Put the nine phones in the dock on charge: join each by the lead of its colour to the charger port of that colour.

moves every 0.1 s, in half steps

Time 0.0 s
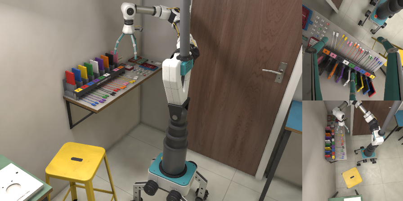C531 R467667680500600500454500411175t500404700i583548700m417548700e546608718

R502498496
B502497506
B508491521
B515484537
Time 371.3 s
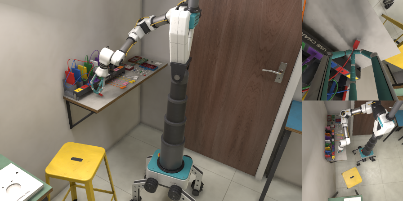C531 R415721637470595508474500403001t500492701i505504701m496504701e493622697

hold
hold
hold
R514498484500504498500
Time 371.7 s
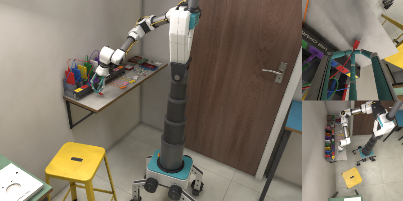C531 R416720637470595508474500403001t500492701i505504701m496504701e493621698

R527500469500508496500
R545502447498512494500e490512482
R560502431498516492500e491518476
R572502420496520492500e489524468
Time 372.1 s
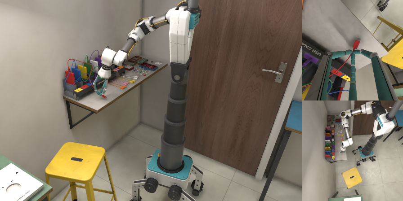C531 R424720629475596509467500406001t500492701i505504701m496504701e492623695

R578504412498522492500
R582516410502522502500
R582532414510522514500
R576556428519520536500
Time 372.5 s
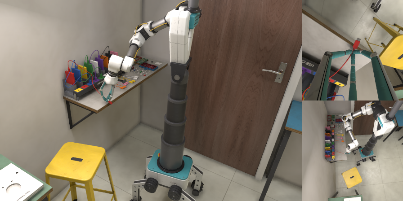C531 R437724615473595514455501411001t500492701i505504701m496504701e491631687

R563570441529518553500
R543572459533512561500e522590406
R523564475531506559500e522574408
R508548488527502551500e520554428
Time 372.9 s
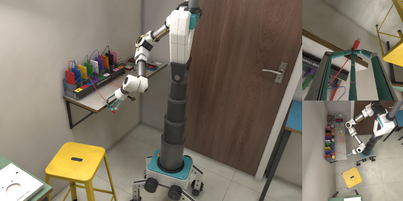C531 R441735610447578533448501414001t500492701i505504701m496504701e494646671

R502536496521500539500i491494496m506495497
R500520498513500524500t500503498i496497497m502497498
Rt500495499i505502498m493502499
Rt500489499i511505498m488505499
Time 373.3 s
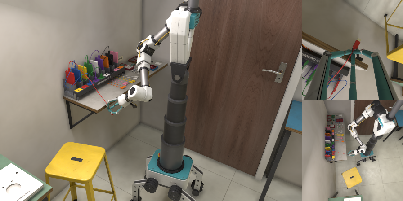C531 R441738610437567539448500415006t500489700i507505700m494505699e496651664

Rt500489500i512506499m486506500
hold
Rt500498500i503502500m497502500
hold
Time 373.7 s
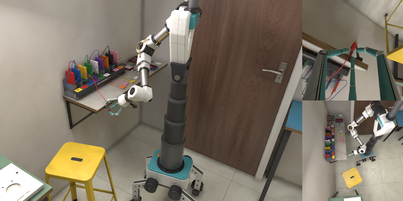C531 R441738610436567539448500414028t500480700i517510699m482510700e496651664

hold
hold
hold
hold
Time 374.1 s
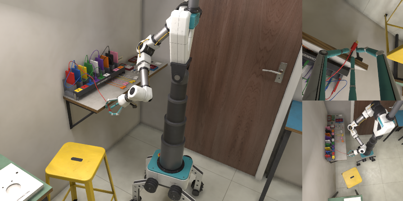C531 R441738610437567539448500414028t500480700i517510699m482510700e496651664

hold
R500500502494488496500
R502500506488474492500e508482566
R502502514480458486500e521470609
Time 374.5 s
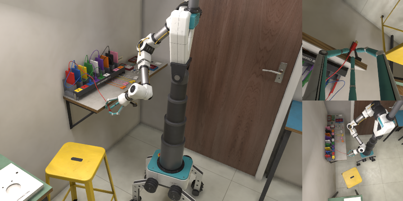C531 R440738610436570531456498410028t500480700i517510699m482510700e496650668

R502504518474446481500e541464635
R500502520468436479500e541440647
R500502518467430477500e545432641
R498502516468434479500e543434619
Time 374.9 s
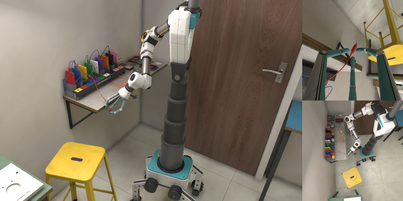C531 R441740612440580495489485402028t500480700i517510699m482510700e503642690

R500504512472444483500
R500510506480460488500
R502516500488476492500t500503500i498499500m502498500
R504514496494488496500t500505500i496497500m504497500
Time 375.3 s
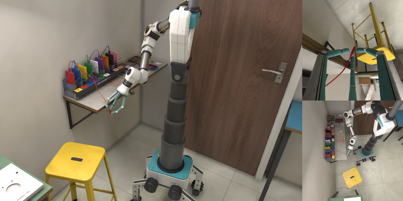C531 R441742612450582474509475404025t500482700i516510699m483510700e507635701

Rt500505500m504497500
Rt500505500i496498500m505498500
Rt500505500i496498500m505498500
Rt500505500i496498500m505498500
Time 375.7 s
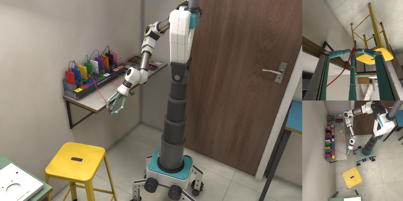C531 R441743611450582472510474404013t500488700i512507699m489507700e507635701

Rt500505500i496498500m504497500
Rt500502499i499499499m501498499
Rt500508497i490494496m509494496
Rt500515494i482488492m518490492
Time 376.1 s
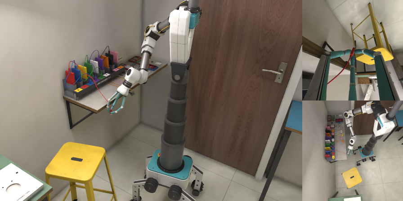C531 R441743611450582472510474404007t500490699i509506699m493505699e507635701

Rt500519492i477485489m523487489
Ri480485490m519489491
Rm517489491
Ri481484490
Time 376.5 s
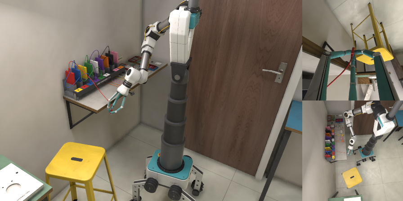C531 R441743611450582472510474404003t500492698i507506698m496504698e507635701

hold
hold
R514500512i482483490
R527502529
R535506543
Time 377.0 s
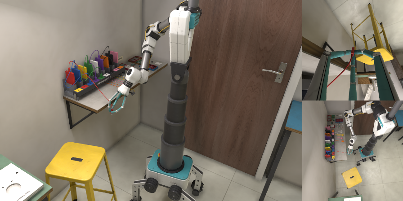C531 R443743613450582472510474404003t500492698i507506698m496504698e509635703

R535510549i482482490m516489492
R529512549
R521512545t500513495i486486492m512491494
R513508530t500505498i495495498m504497498
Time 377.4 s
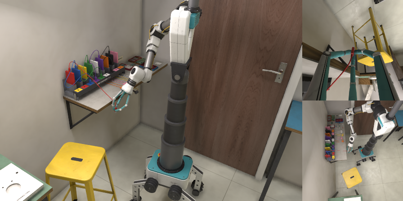C531 R448745622450582472510474404003t500491698i507506698m496504698e516635708

Rt500499500i500501500m500501500
Ri501501500m499501500
R500500498t500499500i502501500m499501500
Rt500498500i502501500m499501500
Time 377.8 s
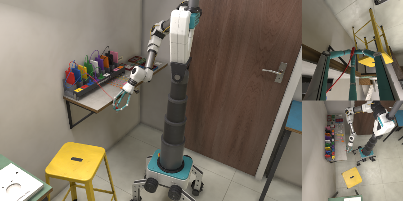C531 R449746624450582472510474404008t500489699i509507699m493505698e518634709

Rt500494500i506502500m494503500
Rt500491500i508503500m491505500
Ri507502501m491504501
hold
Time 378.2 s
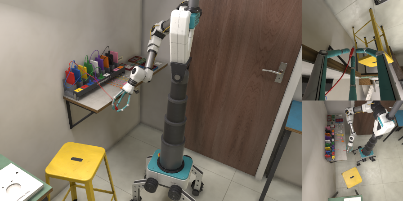C531 R449746624450582472510474404025t500480699i516510699m485510699e518635709

Rt500499501
hold
Rm499500500
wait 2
R504498500506492506500t500502499i498499499m502499499
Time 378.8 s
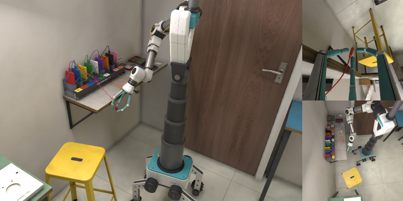C531 R449746624450582472510474404028t500479700i518510700m482510699e518635709

R506496502510484512500t500509498i490494497m510494497e508498508
R510496506512480516500t500502499i498498499m502499499
R510492506510482514500t500508498i491494497m509495497
R510494504506488510500t500497501i504502502m496502502
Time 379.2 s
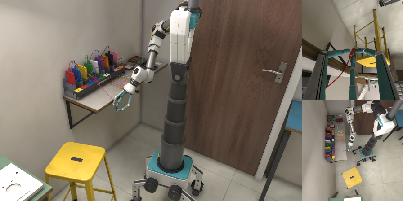C531 R449746624447580472520480404016t500484698i512507698m488507697e519635710

Rm496502502
Rt500495502i506504503m494503503
Rt500501501i499500501m501500501
Rt500504500i495498500m504498500
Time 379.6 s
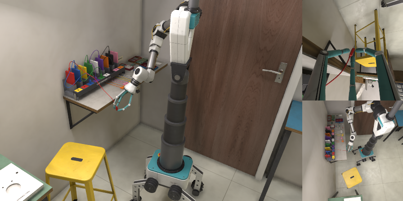C531 R450745625446579471524482405023t500482700i515509700m485509700e520635711

Rt500506500m505497500
Rt500506500i495497500m505497500
Rt500505500i496497500m504497500
Rt500502499i499499499m501499499
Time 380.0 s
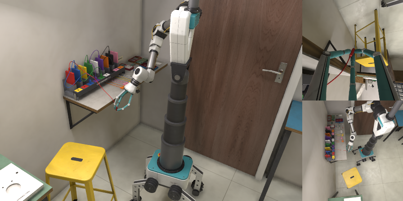C531 R450745625446579471524482405012t500488700i510507700m489507700e520635711

Rt500508497i491494496m509494496
Rt500516493i483489491m518489491
Rt500521492i477485489m523485489
Rt500520492i480486490
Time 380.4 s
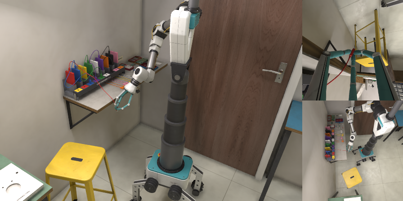C531 R450745625446579471524482405004t500489699i505505698m495506698e520635711

hold
hold
R512482490t500521492i479485489m521485489
R520462484t500522491
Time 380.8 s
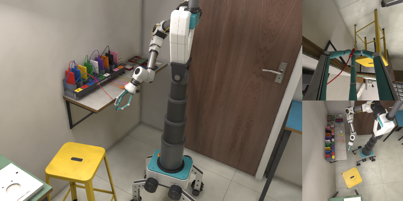C531 R451745625446579471524482405003t500490699i504505698m496505698e520635711

R522432485502502502500i479484488
R516406488502506502500m521484488e515468528
R506386494504510502500e511460530
R492376498504514502500e499456526
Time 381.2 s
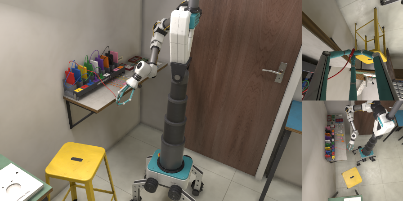C531 R453731623444579474521483404003t500490699i504505698m496505697e521630715

R470380501508522504500e478462511
R444390505510530506500e460474493
R418410508514540508500e441490471
R400432510516546510500e429506450
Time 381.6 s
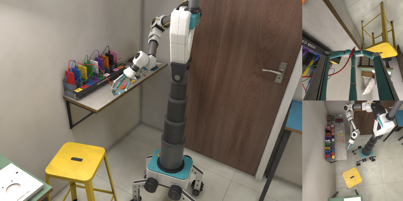C531 R447714625440578484510487401003t500490699i504505698m496505697e515625714

R388448511516550512500e421512436
R382458513516550512500e420514426
R380462517516550512500e422512424
R378468519516548510500e426510422
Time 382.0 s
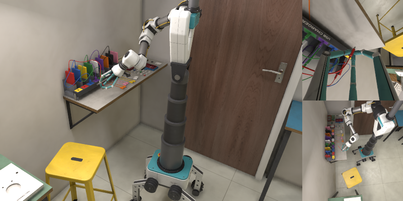C531 R427705629434575509482496402003t500490699i504505698m496505697e502627703

R377474525514544510500e434506424
R379482529512538508500e442502429
R385492533510532508500e453500437
R397506534508526506500e461502443
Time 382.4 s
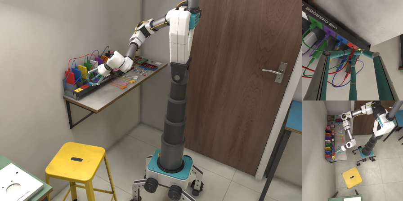C531 R404701636436569533456502410003t500490699i504505698m496505697e491628690

R425522526506518504500i480483488
R456532517
R480526508502504502500
hold
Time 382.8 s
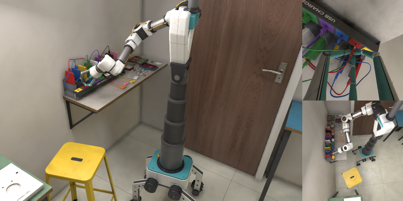C531 R394706641438567540449504414003t500490699i504505698m496505697e487629684

Ri478485488
hold
R502498498
hold
R502500498500500502500
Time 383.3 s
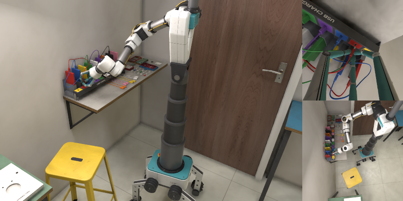C531 R394706641437567540449503414003t500490699i504506698m496505697e488630683

R502504498502502504500
R500508498502504506500
R500510498504506508500
R500510498
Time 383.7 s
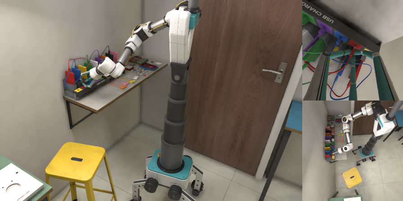C531 R393707641436565542447503415003t500490699i504506698m496505697e488631682

R502510496502502504500
R502508498
R502506498
R502504498
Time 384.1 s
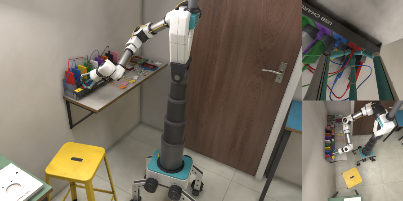C531 R394709641435563543446502416003t500490699i504506697m496505697e488633681

R504502494
R504502494
R502504496
R500506498
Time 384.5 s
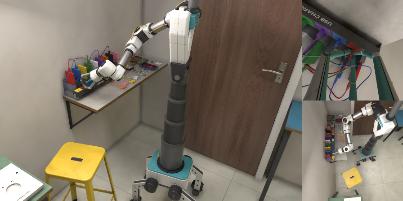C531 R394709641435563543446502416003t500490699i503505697m496505697e488633681

R500508498
R500508498
hold
hold
